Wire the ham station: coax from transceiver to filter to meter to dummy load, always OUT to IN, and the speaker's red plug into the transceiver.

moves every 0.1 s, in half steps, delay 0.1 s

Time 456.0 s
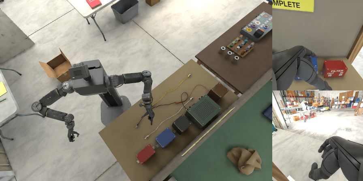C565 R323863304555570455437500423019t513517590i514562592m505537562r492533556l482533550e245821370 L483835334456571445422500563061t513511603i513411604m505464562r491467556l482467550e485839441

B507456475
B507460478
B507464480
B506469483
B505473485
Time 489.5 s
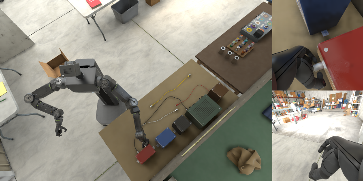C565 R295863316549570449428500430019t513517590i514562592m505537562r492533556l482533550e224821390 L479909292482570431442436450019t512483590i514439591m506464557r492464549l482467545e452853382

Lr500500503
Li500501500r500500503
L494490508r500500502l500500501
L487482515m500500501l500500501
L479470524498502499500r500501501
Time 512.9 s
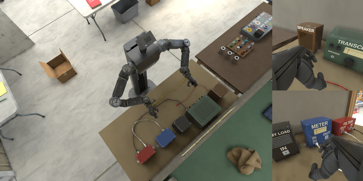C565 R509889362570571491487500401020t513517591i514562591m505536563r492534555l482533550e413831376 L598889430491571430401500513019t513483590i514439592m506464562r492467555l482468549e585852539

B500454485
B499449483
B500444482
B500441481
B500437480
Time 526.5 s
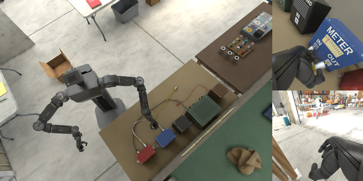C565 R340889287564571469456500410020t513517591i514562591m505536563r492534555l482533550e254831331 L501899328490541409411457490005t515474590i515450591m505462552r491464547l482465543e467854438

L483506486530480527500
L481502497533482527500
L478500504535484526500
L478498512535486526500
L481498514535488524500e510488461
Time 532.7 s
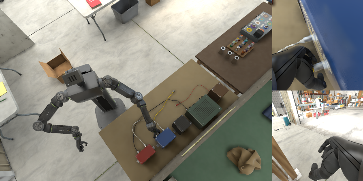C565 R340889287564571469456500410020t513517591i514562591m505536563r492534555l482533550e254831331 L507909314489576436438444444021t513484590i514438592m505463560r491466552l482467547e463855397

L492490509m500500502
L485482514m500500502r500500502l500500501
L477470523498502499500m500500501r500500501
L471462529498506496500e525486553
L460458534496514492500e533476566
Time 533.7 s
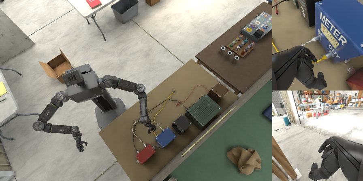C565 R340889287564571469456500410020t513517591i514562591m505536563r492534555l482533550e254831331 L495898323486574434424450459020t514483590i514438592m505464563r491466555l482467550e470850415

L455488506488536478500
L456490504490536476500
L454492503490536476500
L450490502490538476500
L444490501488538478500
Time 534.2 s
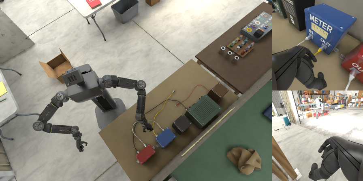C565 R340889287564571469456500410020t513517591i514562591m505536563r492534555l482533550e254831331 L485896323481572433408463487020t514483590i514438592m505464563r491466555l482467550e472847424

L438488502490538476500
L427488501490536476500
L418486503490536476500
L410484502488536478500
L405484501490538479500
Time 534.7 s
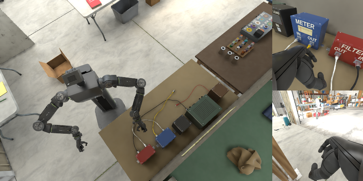C565 R340889287564571469456500410020t513517591i514562591m505536563r492534555l482533550e254831331 L469893323475571434403482517020t514483590i514438592m505464563r491466555l482467550e472846429

L405482501490536479500
L412484501492532480500
L427486501491526484500
L443490502493520488500
L464494503
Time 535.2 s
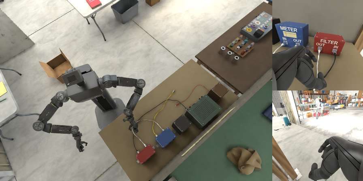C565 R340889287564571469456500410020t513517591i514562591m505536563r492534555l482533550e254831331 L449889323470571436409499542020t514483590i514438592m505464563r491466555l482467550e470850430

hold
hold
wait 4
L502500501
hold
hold
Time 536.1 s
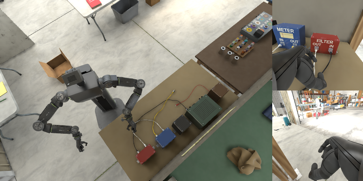C565 R340889287564571469456500410020t513517591i514562591m505536563r492534555l482533550e254831331 L447889323469570436410500544020t514483590i514438592m505464563r491466555l482467550e470851430

hold
hold
B500503501
B500508502
B499514504
B498520505
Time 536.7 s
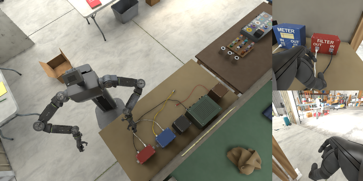C565 R342890288564570470456501410020t513517591i514562591m505536563r492534555l482533550e257831332 L449889324470571436410500543020t514483590i514438592m505464563r491466555l482467550e473851432

L504500505 B498526507
B498531508
B498536509
B498541511
B497546512
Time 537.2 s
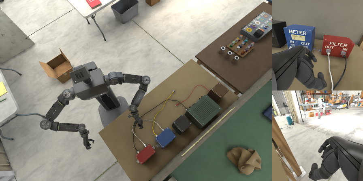C565 R361889294565571471459501409020t513517591i514562591m505536563r492534555l482533550e277831336 L467889334472571435409500541020t514483590i514438592m505464563r491466555l482467550e489851443

B496550513
B496554514
B496557516
B496560516
B495563517
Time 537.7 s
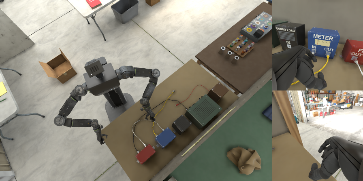C565 R395889307566571475464500407020t513517591i514562591m505536563r492534555l482533550e309831344 L499889353475571434407500535020t514483590i514438592m505464563r491466555l482467550e515851464

B495566517
B495567518
B495568518
B495569518
B495570518
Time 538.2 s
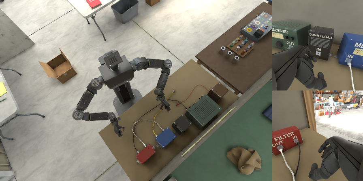C565 R433889324568571479470500405020t513517591i514562591m505536563r492534555l482533550e341831355 L533889376479570432405500530020t514483590i514438592m505464563r491466555l482467550e540851485

B495570519
B495569519
B495567518
B495566517
B495564517
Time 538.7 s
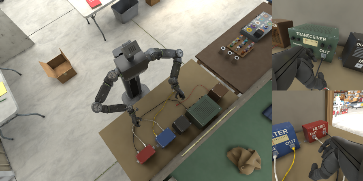C565 R475889346569571484477500403020t513517591i514562591m505536563r492534555l482533550e381831370 L571889405484570431403500523020t514483590i514438592m505464563r491466555l482467550e570851514

B495562516
B496558515
B496555515
B496551514
B497547512
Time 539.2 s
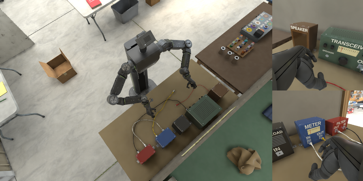C565 R513889370570571488483500401020t513517591i514562591m505536563r492534555l482533550e420831389 L605890435488570430401500516020t514483590i514438592m505464563r491466555l482467550e598851546

B498543511
B498538510
B497533509
B498527507
B499522506
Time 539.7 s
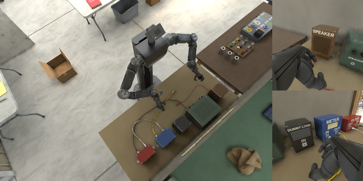C565 R534889385570571491487500401020t513517591i514562591m505536563r492534555l482533550e439831399 L624890453491570430401500513020t514483590i514438592m505464563r491466555l482467550e612851563

B499516504
B499510503
B500505501
hold
hold
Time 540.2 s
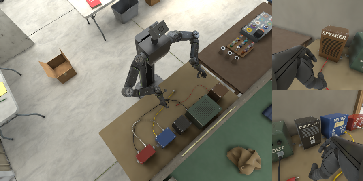C565 R540889389570571492488500401020t513517591i514562591m505536563r492534555l482533550e444831402 L629889459492570429401500511020t514483590i514438592m505464563r491466555l482467550e615851567

hold
hold
hold
R504500515499490502500
R509502530499478502500
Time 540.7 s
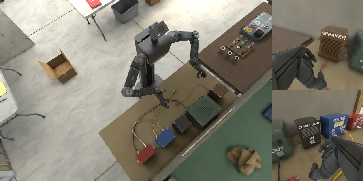C565 R540889389570571492489500401020t513517591i514562591m505536563r492534555l482533550e444831402 L629889459492570430401500511020t514483590i514438592m505464563r491466555l482467550e615851567

R513506545498466503500
R516508552498462503500
R517510557497458505500
R517510560498456506500
R517510560498454506500e508492496
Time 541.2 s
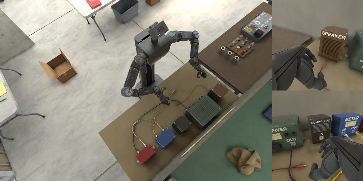C565 R544891400568573509515499401020t513517591i514562591m505536563r492534555l482533550e443831402 L629889459492571430401500511020t514483590i514438592m505464563r491466555l482467550e615851567

R519512561498454506500e512492493
R519512561498454506500e518490491
R519510561499454504500
R519510561499454504500
R519510561497456505500
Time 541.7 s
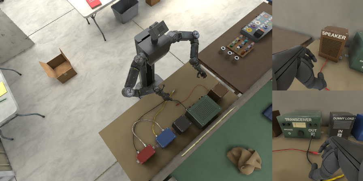C565 R548894414557576531549499413020t513517591i514562591m505536563r492534555l482533550e447830401 L629889459492571430401500511020t514483590i514438592m505464563r491466555l482467550e615851567

R518516558497458505500
R518522556498462503500
R518536548499470504500
R518548541501478503500
R516548530499486502500e539530500
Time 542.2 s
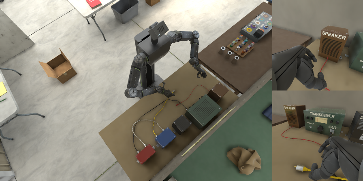C565 R552899426544578544571499429020t513517591i514562591m505536563r492534555l482533550e454831399 L629889459492571430401500511020t514483590i514438592m505464563r491466555l482467550e615851567

R513540521500492500500e531526501
R507524512
R501512506
hold
hold
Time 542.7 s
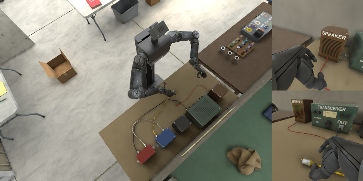C565 R555907430541579547575500434020t513517591i514562591m505536563r492534555l482533550e459836399 L629889459492570430401500511020t514483590i514438592m505464563r491466555l482467550e615851567

hold
R506508509t501502500
R514520519499498502500t501508498i501493498m500500499r500500499l500500499
R518530524t500502500i500498500m500501500r500499500l500501500
R519532522t500505499i500495499m500500499r500500499l500500499
R514530519500498500500t501514495i502487495m500500498r500500498l500500498
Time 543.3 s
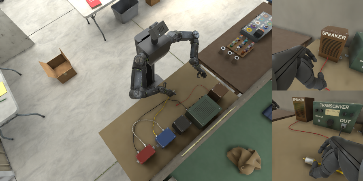C565 R557910433540579547576500435013t514521590i514558590m505537562r492534555l482533550e462839399 L629889459492571430401500511020t514483590i514438592m505464563r491466555l482467550e615851567

R510528514t500499500i500499500m500500501r500500501l500500501
R505524511t500496501i499504502m500500501r500500501l500500501
R503518507
hold
hold
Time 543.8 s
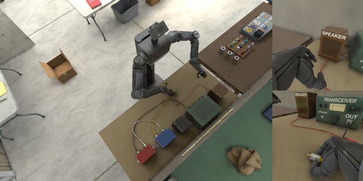C565 R559916436539579547577500436013t514521590i514558591m505537562r492534555l482533550e466845401 L629889459492570430401500511020t514483590i514438592m505464563r491466555l482467550e615851567

R499502502
hold
hold
Rm500500501
Rt501504500i501495500
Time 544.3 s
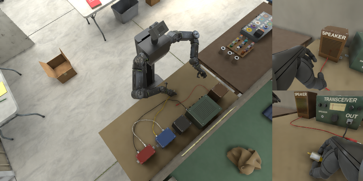C565 R559917436539579547576500436014t514521590i514558592m505536562r492534555l482533550e466845401 L629889459492570430401500511020t514483590i514438592m505464563r491466555l482467550e615851567

hold
Ri501495500
Rt500502500i500495500
Rt500502500i500495500
Rt500499500i500499499
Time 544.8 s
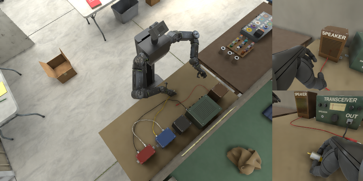C565 R559917436539579547577500436007t515525590i515553592m505536562r492534555l482533550e466845401 L629889459492570430401500511020t514483590i514438592m505464563r491466555l482467550e615851567

Rt500505497i501493496m500501500r500500499l500500499
Rt501514493i503487491m500500498r500500498l500500498
Rt502520489i504482488m500500497r500500497
R499498502l501500498
Rt502519490i503483490m500500497r500500498l501501498
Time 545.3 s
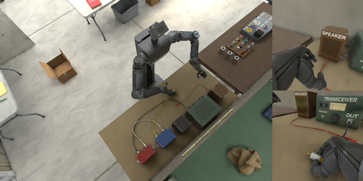C565 R559917436539579547577500436005t515526589i516551590m505537560r492534553l482533548e466845401 L629889459492570430401500511020t514483590i514438592m505464563r491466555l482467550e615851567

Rt502514494i503486494r500500498
Rt501509496i502490496m500500497r500500498l500500498
Rt501508496i502491496r500500498l500500498
Rm500500498r500500498
Rt501509496m500500498r500500498l500500498
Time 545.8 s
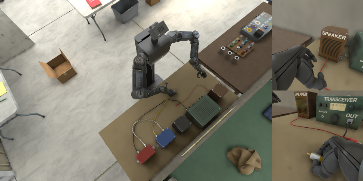C565 R559917436539579547577500436005t515526590i516551592m505537555r492534550l482534545e466845401 L629889459492570430401500511020t514483590i514438592m505464563r491466555l482467550e615851567

R497494501
R498482499500502500500
R496468495502504501500t501510496i501490495m500501499r500501499l500501499e500474490
R495458487503510502500t501510495i501490494e497464486
R492454480505516503500t501511495m500501499
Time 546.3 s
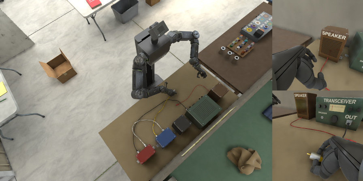C565 R559913435540579547575501434005t515526590i515551592m505537553r492534548l482534543e466841400 L629889459492570429401500511020t514483590i514438592m505464563r491466555l482467550e615851567

R491456474508520506500i502489494r499501499l500501500
R489460466509524508500t501512495
R486466459510530509500t501512494
R486470457510534509500i503488493r500501499
R484474453512536511500t502513494
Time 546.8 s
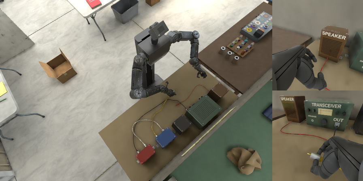C565 R557904428544578544562509422006t515526590i515550591m505538553r491535547l482535543e462834398 L629889459492570429401500511020t514483590i514438592m505464563r491466555l482467550e615851567

R484476448512538511500e492470494
R483480447514540512500t503511495i495489494r500501500
R484482446514540512500i493491495
R484484446514540512500t504510495
R484486446515540510500t503509496i500492496
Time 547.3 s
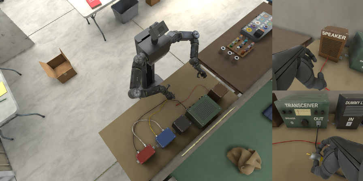C565 R554900417549578539537521410006t514526590i516550591m505538553r492536547l482535543e460829397 L629889459492570429401500511020t514483590i514438592m505464563r491466555l482467550e615851567

R484488446513542509500i502492496
R484490446514542507500
R482492444515540506500e498484499
R483492443515540506500
R482494442515540506500
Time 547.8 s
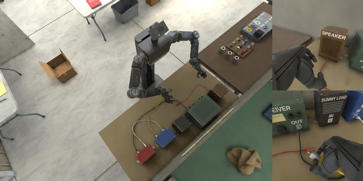C565 R551897403556577531503535406006t516526590i516550592m505538553r492536547l482535543e458825397 L629889459492570430401500511020t514483590i514438592m505464563r491466555l482467550e615851567

R482498442517540504500
R482500442518540502500
R482502442517540500500
R483504443517542500500
R483508443517542500500t501511495i501490495
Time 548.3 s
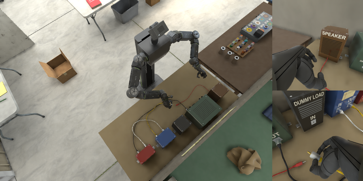C565 R547897390562575523476546415006t516526590i516550592m505538553r492536547l482535543e456825397 L629889459492570430401500511020t514483590i514438592m505464563r491466555l482467550e615851567

R485510439516540498500
R490514436516540498500t501513494i502488493e514500497
R496516435517538497500t501515493i502486492
R503520435514536497500t502517491i502484490
R509526436514532497500t503519489i499482487
